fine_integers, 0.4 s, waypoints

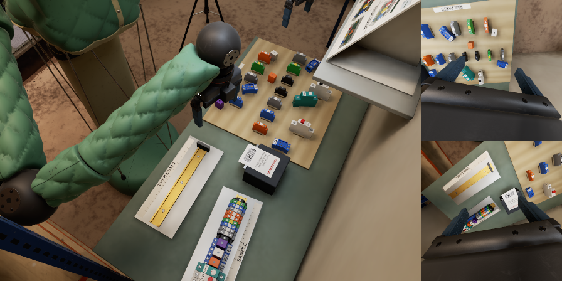R 641 33 323, 0 0 -100, 0 100 0, 110. L 499 545 254, 0 0 -100, 0 100 0, 110. Base. Camera 971 -288 953, -37 34 -86, 67 74 0
64147,3252,32299,-4,-31387,8,11000,49945,54517,25403,66,-31378,24,11000,0,0,0

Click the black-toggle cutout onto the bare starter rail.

64016,3536,32349,-2,-31408,26,11000,49831,54767,25343,66,-31401,40,11000,-1363,4641,2
